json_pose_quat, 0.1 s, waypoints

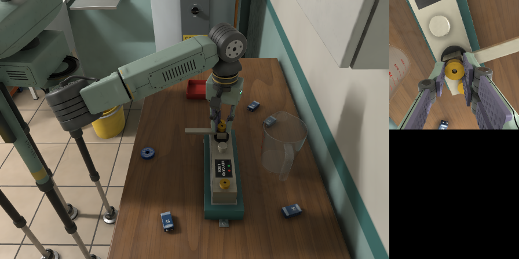R 735 -121 146, 1 0 -100, -96 26 -1, 23. Base. Camera 730 -742 702, -9 73 -68, 99 10 -2
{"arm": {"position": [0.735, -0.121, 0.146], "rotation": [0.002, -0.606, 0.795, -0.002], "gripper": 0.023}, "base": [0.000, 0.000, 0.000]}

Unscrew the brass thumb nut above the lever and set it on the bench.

{"arm": {"position": [0.735, -0.120, 0.147], "rotation": [0.001, -0.881, 0.473, 0.000], "gripper": 0.000}, "base": [0.000, 0.001, 0.000]}
